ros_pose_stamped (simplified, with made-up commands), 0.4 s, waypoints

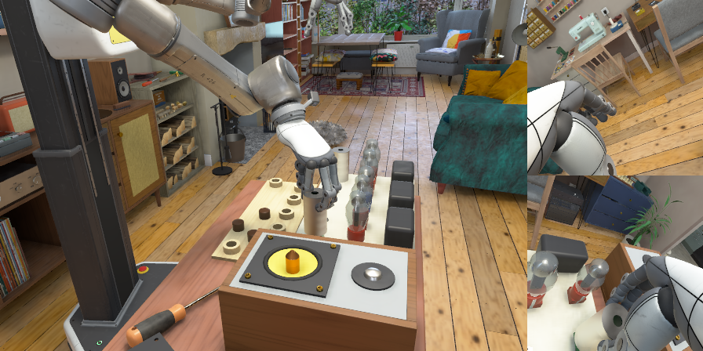R 626 -447 147, -1 -1 -100, 57 -82 0, 37, tips 14 22 134, 26 75 135, 7 75 135, -11 46 60. L 678 166 397, 0 0 -100, -100 0 0, 104, tips 9 10 133, 25 -112 135, 7 -113 135, -11 -113 131. Camera 607 -1113 488, -11 91 -40, 99 9 -5
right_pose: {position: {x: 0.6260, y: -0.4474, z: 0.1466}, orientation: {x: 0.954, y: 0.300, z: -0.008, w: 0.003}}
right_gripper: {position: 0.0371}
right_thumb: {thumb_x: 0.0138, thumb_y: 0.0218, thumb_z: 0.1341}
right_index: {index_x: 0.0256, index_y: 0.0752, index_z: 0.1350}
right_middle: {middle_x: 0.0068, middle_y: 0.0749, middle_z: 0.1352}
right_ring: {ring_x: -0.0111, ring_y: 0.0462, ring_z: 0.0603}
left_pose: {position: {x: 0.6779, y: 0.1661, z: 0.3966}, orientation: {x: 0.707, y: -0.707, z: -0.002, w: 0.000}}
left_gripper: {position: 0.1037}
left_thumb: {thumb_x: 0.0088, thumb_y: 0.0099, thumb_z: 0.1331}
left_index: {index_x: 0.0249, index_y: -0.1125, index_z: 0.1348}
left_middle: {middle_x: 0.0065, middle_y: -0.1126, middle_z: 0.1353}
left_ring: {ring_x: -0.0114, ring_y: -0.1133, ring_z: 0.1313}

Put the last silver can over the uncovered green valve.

right_pose: {position: {x: 0.6262, y: -0.4472, z: 0.1287}, orientation: {x: 0.954, y: 0.300, z: -0.006, w: 0.003}}
right_gripper: {position: 0.0221}
right_thumb: {thumb_x: 0.0118, thumb_y: 0.0368, thumb_z: 0.1311}
right_index: {index_x: 0.0248, index_y: 0.0686, index_z: 0.1343}
right_middle: {middle_x: 0.0065, middle_y: 0.0672, middle_z: 0.1333}
right_ring: {ring_x: -0.0111, ring_y: 0.0458, ring_z: 0.0604}
left_pose: {position: {x: 0.6777, y: 0.1662, z: 0.3965}, orientation: {x: 0.707, y: -0.707, z: -0.002, w: 0.000}}
